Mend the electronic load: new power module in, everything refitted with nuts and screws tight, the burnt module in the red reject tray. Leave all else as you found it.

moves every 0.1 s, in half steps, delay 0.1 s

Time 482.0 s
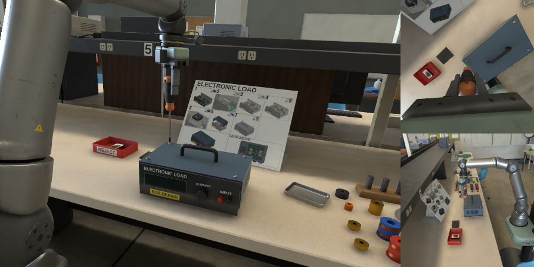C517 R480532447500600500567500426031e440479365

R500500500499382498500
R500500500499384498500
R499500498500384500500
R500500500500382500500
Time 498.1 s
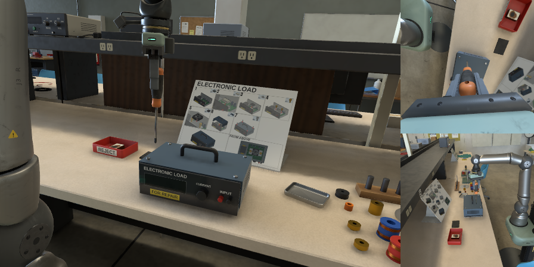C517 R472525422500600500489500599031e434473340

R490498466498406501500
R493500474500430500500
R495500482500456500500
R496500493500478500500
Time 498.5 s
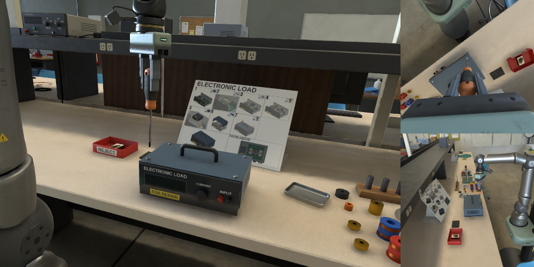C517 R470525415500600500430500571031e432473333

hold
hold
R500512500
R500526500500502500500
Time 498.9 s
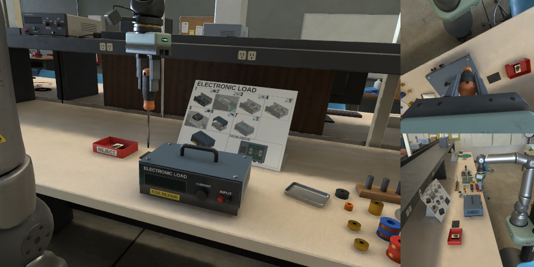C517 R469525414500600500423500564031e432473332

R500528500
R500522500
R500522500
R500520500500508500500
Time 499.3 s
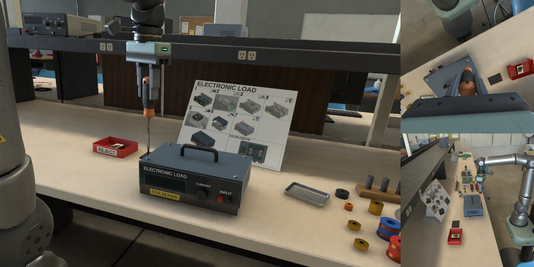C517 R469531414500600500423500564031e432473332

R500512500500550500500
R501504497500594500500
R499504498498614501500
R500504500497616499500
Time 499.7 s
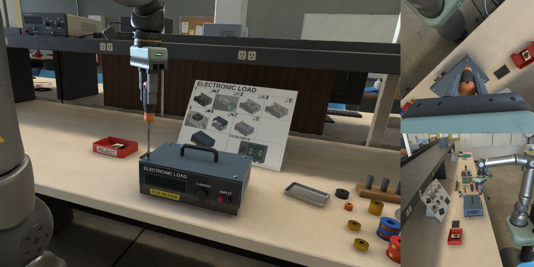C517 R469533414500600501452499587031e431473331

R500504500498616501500
R500504500498618501500
R498504501498618501500
R498504501498618501500
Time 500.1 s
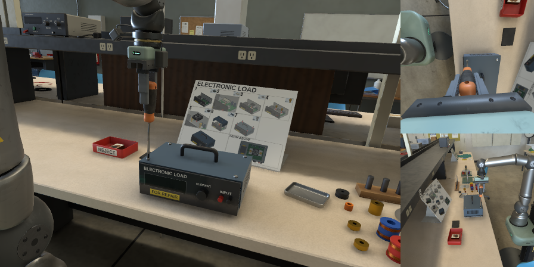C517 R469533414500600501537499593031e431473331

R498504501498618501500
R498504501498618501500
R498504501500618500500
R500504500500618500500
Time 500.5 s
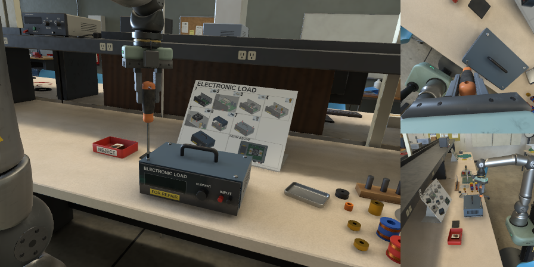C517 R469533414500600500595500530031e430473332

R501504502501618502500
R501504502500618500500
R499504503500618500500
R501504502500618500500
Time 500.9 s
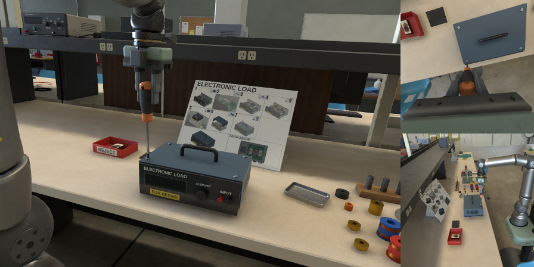C517 R469533414500600500583500445031e429473333

R501504502500616500500
R501504502500618500500
R503504501500618500500
R502504499500618500500
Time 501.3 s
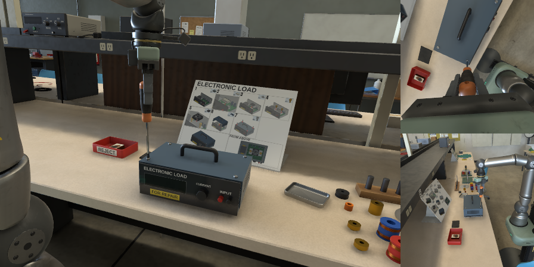C517 R469533414500600500510500400031e429473333

R500504500499618498500
R500504500499618498500
R502504499499618498500
R502504499499610498500
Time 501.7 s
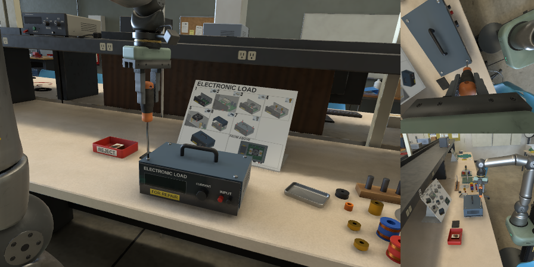C517 R469533414499600500429500430031e428473333

R502504499499568498500
R502504499499524498500
hold
hold
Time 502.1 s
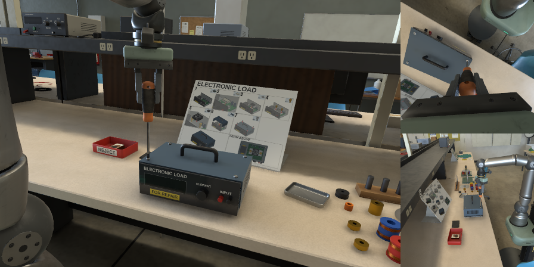C517 R469533414499600501403500475031e428473333

R502496499
R502490499499492498500
R500488500499452498500
R499494503500408500500
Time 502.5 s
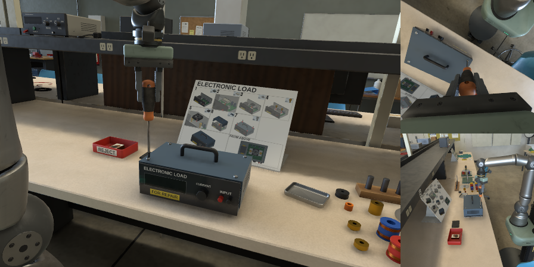C517 R469532414500600500405500468031e428473333

R499500503500386500500
R500500500500384500500
R499500498500384500500
R500500500500384500500
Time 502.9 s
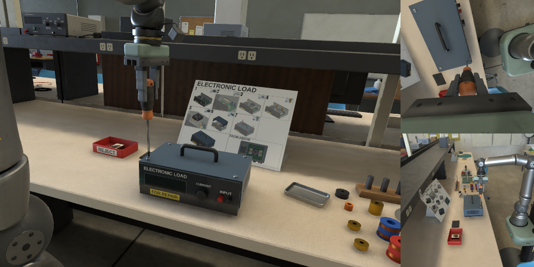C517 R469531414500600500461500408031e429473333

R498500501500384500500
R498500501499384498500
R499500498499384498500
R499500498500382500500
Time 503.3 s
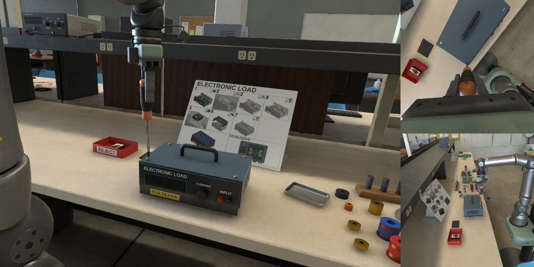C517 R469531414500600500547500412031e429473333

R500498500500382500500
R500498500500384500500
R499500498500384500500
R501500497500384500500
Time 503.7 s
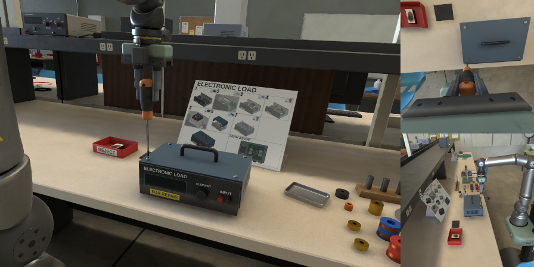C517 R469531414500600500598500481031e430473332

R500500500499384498500e497498502
R500500500499382498500
R500500500500382500500
R502500499500384500500
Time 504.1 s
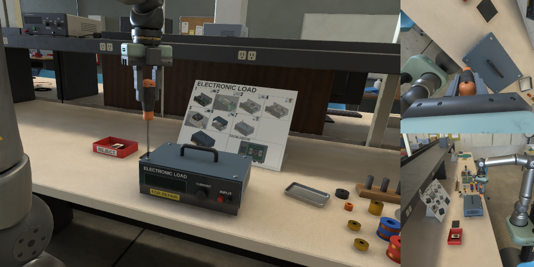C517 R469531414500600500577500564031e430473332

R500500500500384500500
R500500500500384500500
R502498499500384500500
R502500499500390500500
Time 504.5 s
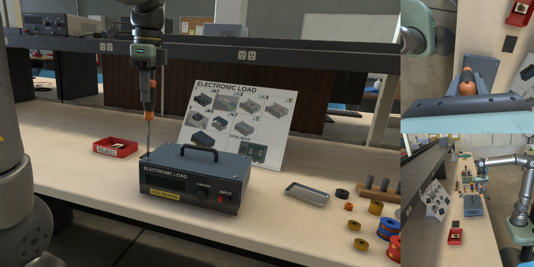C517 R469531414500600500499500600031e431473332

R500508500500432500500
R500514500500486500500
R500510500500546500500
R500510500500592500500
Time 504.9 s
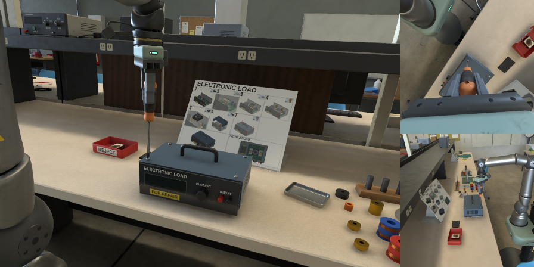C517 R469532413500600500465500594031e431473332

R499510503500614500500
R501510502500620500500
R501510502500620500500
R501510502500620500500
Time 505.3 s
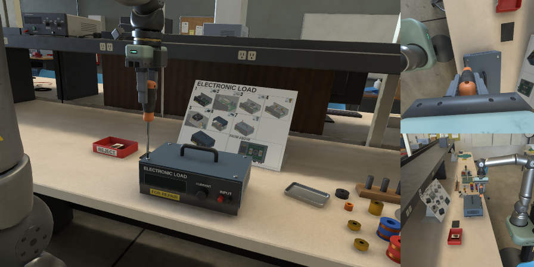C517 R469532413499600500547500588031e430473332

R501510502499618498500
R501510502499618498500
R501510502499620498500
R501510502499620498500
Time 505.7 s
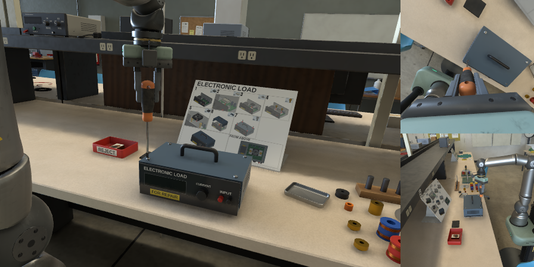C517 R469532414499600500598500520031e430473332

R503510501499620498500
R503510501500620500500
R503510501498620501500
R503510501497620499500
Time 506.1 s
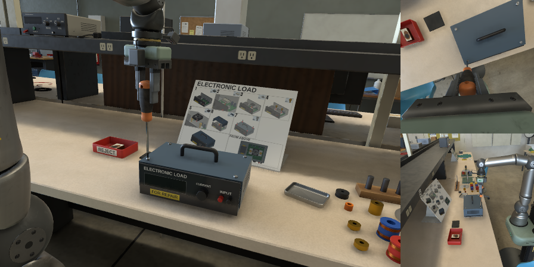C517 R469532414500600501577501436031e429473332

R502510499497618499500
R502510499498618501500
R502510499498620501500
R502510499498620501500
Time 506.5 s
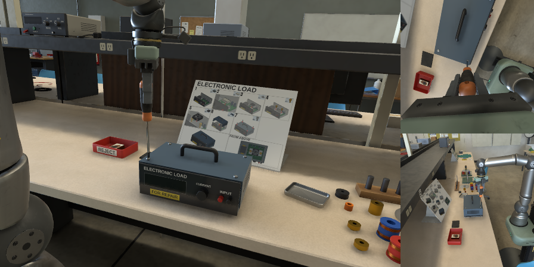C517 R469532414500600501499501400031e429473333

R500510500498620501500
R500510500498620501500
R500510500498618501500
R500510500498610501500
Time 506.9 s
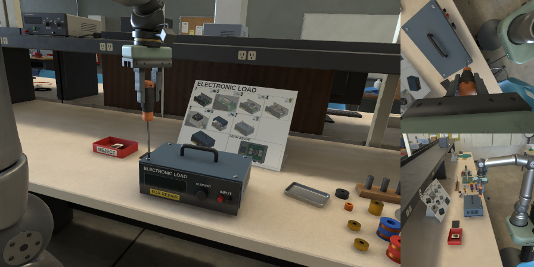C517 R469532414500600501422501438031e428473333

R500510500498570501500
R500510500498526501500
hold
hold
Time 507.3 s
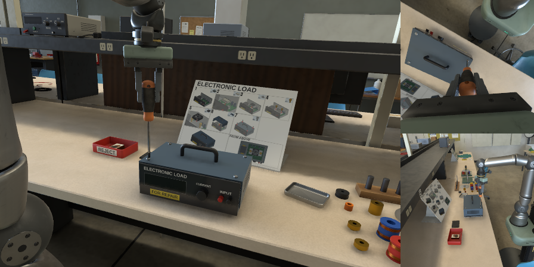C517 R469532414500600500403500474031e428473334

R500500500
R499492498500494500500
R500490500500454500500
R500494500500408500500
R500498500500388500500
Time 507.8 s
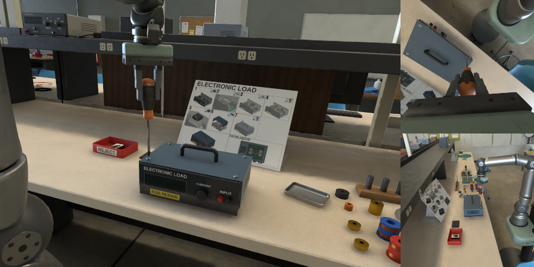C517 R469531414500600500412500452031e428473333

R498500501500384500500
R500500500500382500500
R500500500498382501500
R499500498500384500500
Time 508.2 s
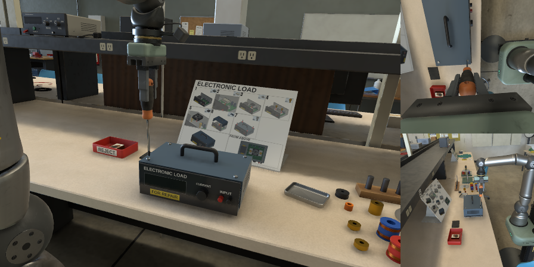C517 R469531414500600500482500402031e429473333

R500500500500384500500
R500500500500382500500
R500500500500382500500
R499500498500384500500
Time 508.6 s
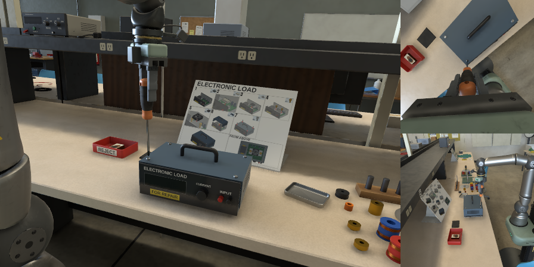C517 R469531414500600500565500424031e429473333

R499500498500384500500
R500500500500384500500
R500500500499384498500
R500498500499382498500
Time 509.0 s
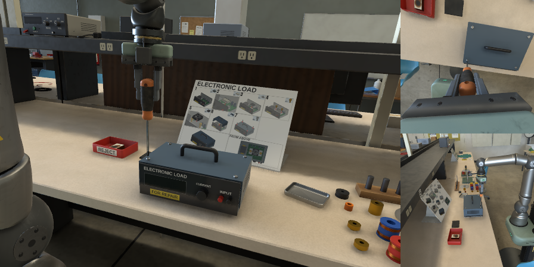C517 R469531414500600500600500502031e430473332

R499498498500382500500
R500500500500384500500
R500500500500384500500
R502500499500384500500
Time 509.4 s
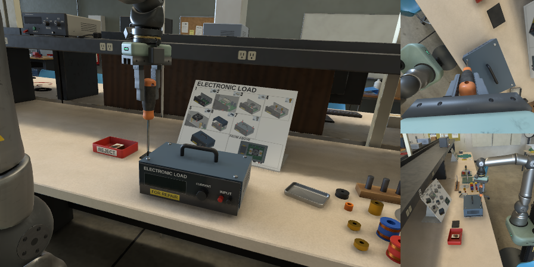C517 R469531414500600500561500579031e431473332

R502500499500382500500
R500500500500382500500
R500502500500392500500
R500510500500434500500
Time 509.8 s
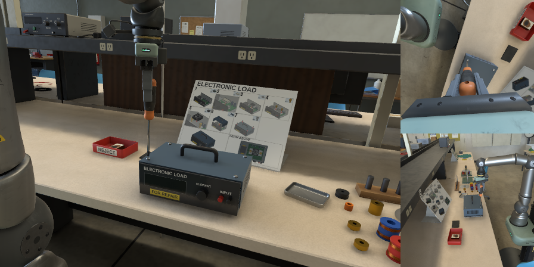C517 R469531414500600500477500597031e431473332

R500518500500484500500
R500512500500544500500
R500510500500594500500
R500510500501616502500
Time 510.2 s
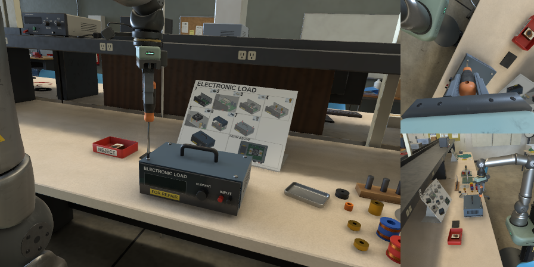C517 R469532414500600500482500598031e432473331

R500508500498618501500
R500504500498618501500
R498504501498618501500
R499504498500620500500
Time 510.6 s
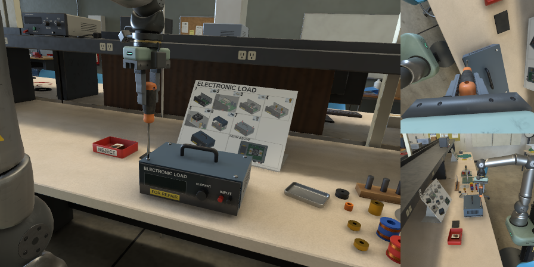C517 R469533414500600500565500576031e431473332

R498504501498620501500
R500504500498618501500
R500504500500618500500e490500508
R500504500500620500500
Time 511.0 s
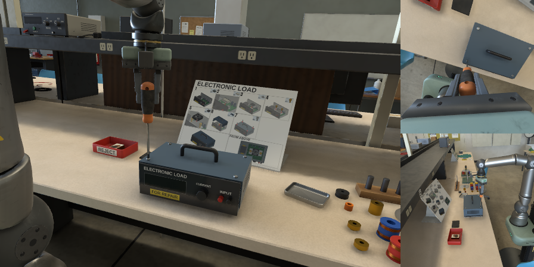C517 R469533414500600500600500498031e430473332

R501504502500620500500
R501504502500618500500
R501504502500618500500
R501504502500618500500
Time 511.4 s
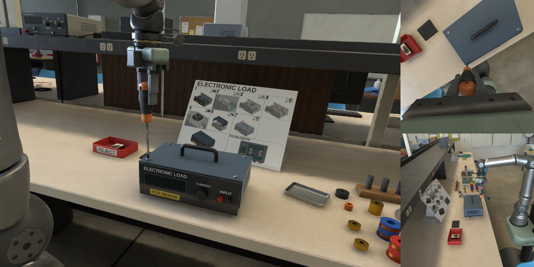C517 R469533414500600500561500421031e429473333

R501504502500620500500
R503504501500620500500
R503504501500618500500
R502504499500618500500
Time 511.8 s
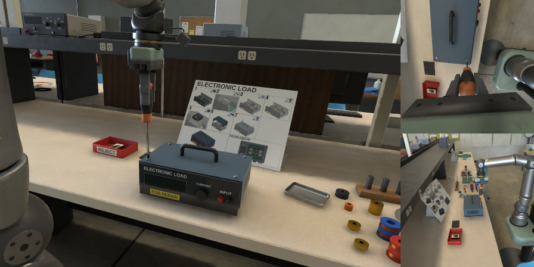C517 R469533414499600500477500403031e428473334

R500504500501620497500
R500504500499620498500
R502504499499610498500
R502504499500568500500
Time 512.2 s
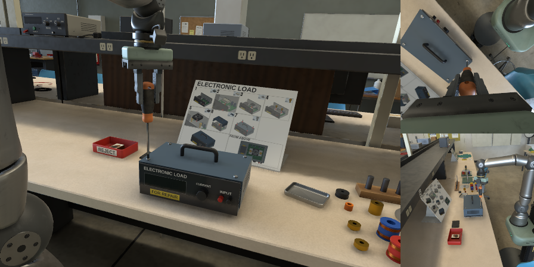C517 R469533414499600500410500456031e428473334

R502504499499526498500
hold
hold
R502496499
R502490499499492498500
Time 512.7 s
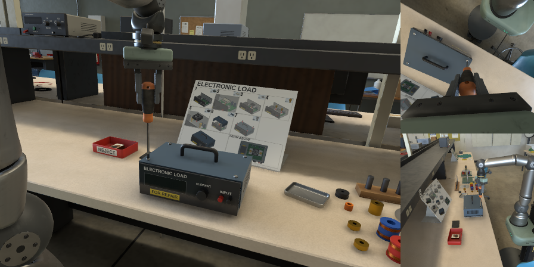C517 R469533414499600500403500475031e427473334

R502488499499452498500
R499494503500408500500
R499500503500388500500
R500500500500384500500
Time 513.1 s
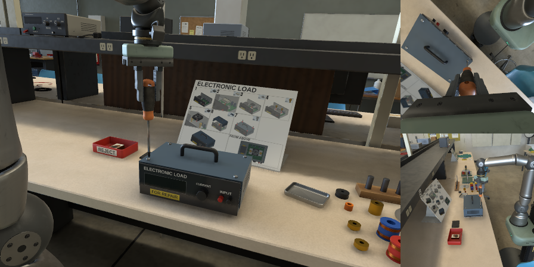C517 R469532414500600500418500442031e428473334

R499500498500384500500
R498500501500382500500
R498500501500382500500
R500500500500384500500
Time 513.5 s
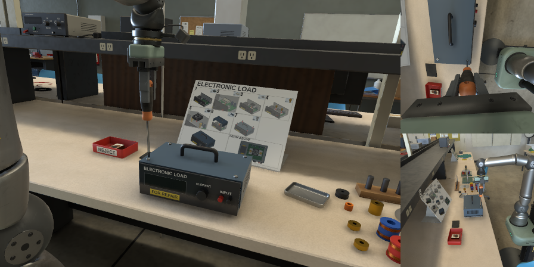C517 R469532414500600500493500400031e428473333

R499500498500384500500
R500498500500384500500
R500498500500384500500
R502500499499384498500
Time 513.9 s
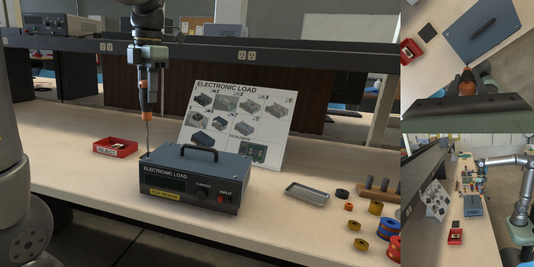C517 R469532414500600500573500432031e429473333

R499500498499382498500
R499500498500382500500
R500500500500384500500
R500500500500384500500
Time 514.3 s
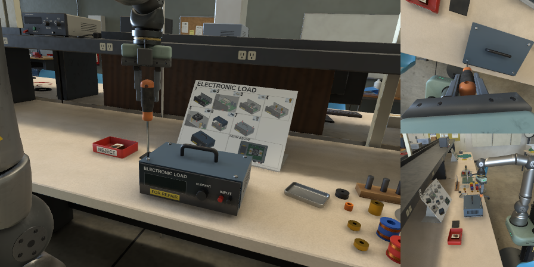C517 R469532414500600500599500514031e430473332

R500500500500384500500
R502500499500384500500
R500500500500382500500
R500498500500382500500
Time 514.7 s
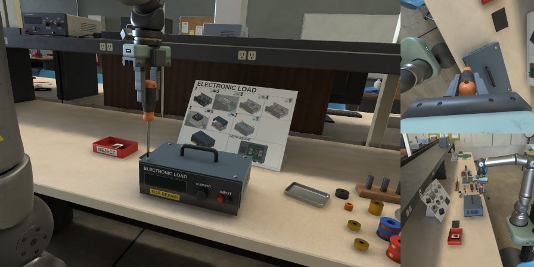C517 R469532414500600500552500585031e431473332

R500498500500384500500
R502502499500392500500
R500508500500432500500
R500514500502484499500
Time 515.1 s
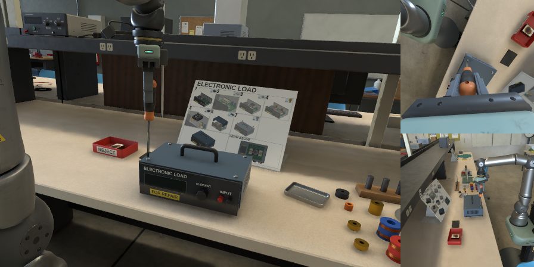C517 R469532414500600500469500595031e431473332

R500510500502546499500
R501510502500594500500
R501510502500614500500
R500510500500618500500
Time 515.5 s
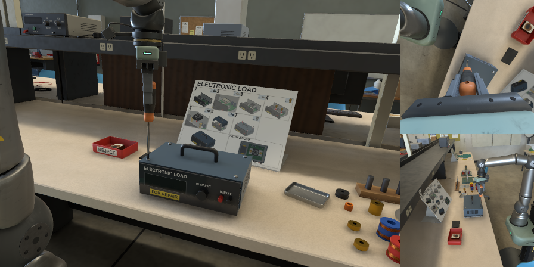C517 R469532414500600500493500600031e431473332

R500510500500620500500
R501510502500620500500
R501510502499620498500
R501510502499620498500
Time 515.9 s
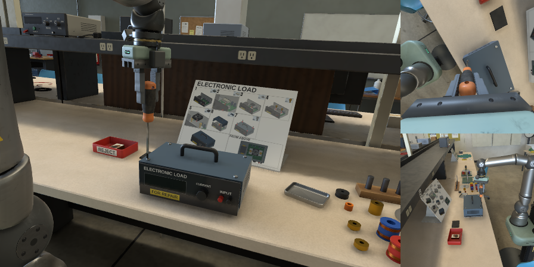C517 R469533414499600501573500568031e430473332

R501510502499620498500
R503510501497618499500
R503510501498618501500
R503510501500620500500
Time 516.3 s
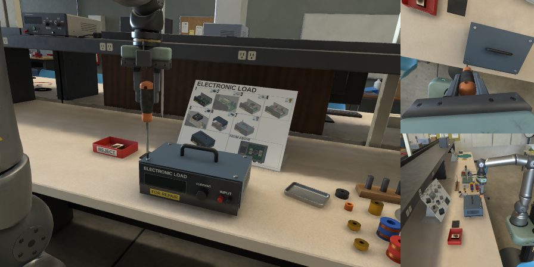C517 R469533414500600501599500487031e430473332

R500510500497620499500
R500510500497620499500
R502510499498620501500
R502510499498618501500
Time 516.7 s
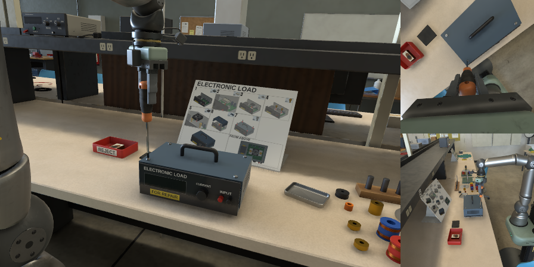C517 R469533414500600501552501414031e429473332

R502510499498618501500
R502510499498620501500
R500510500498620501500
R500510500498620501500
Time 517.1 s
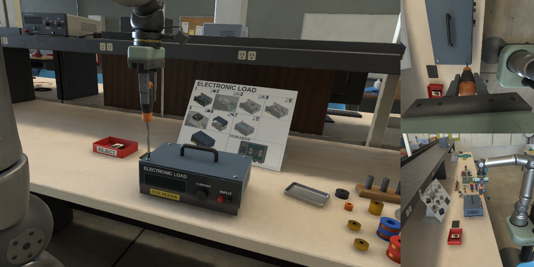C517 R469533414500600501467501406031e429473333

R500510500498620501500
R502510499499612503500
R500510500498570501500
R500510500500526500500
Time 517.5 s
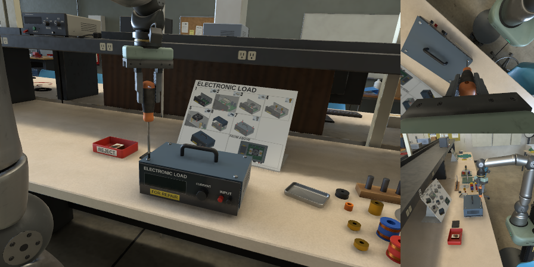C517 R469533414500600500406500465031e428473333

hold
R500510500
hold
R500500500
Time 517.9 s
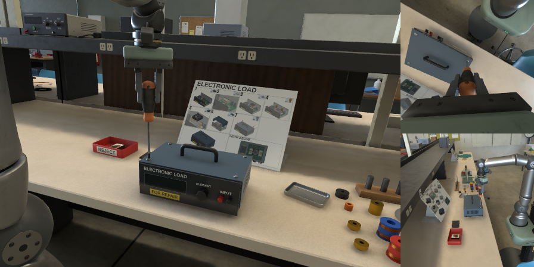C517 R469533414500600500403500475031e428473333

R500492500498492501500
R498490501500452500500
R498494501500408500500
R500498500500388500500
